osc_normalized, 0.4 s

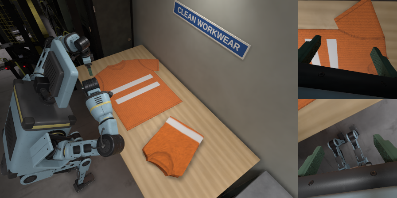R 364 -150 242, 0 0 -100, -22 -98 0, 100. L 449 218 242, 0 0 -100, 22 98 0, 100. Base. Camera 264 -805 1104, 36 52 -78, 84 -54 3

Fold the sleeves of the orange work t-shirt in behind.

[0.199, -0.063, -0.072, 0.001, 0.008, -0.415, -0.67, 0.110, 0.155, -0.071, -0.003, 0.003, -0.417, -0.67, 0.000, 0.000, 0.000]
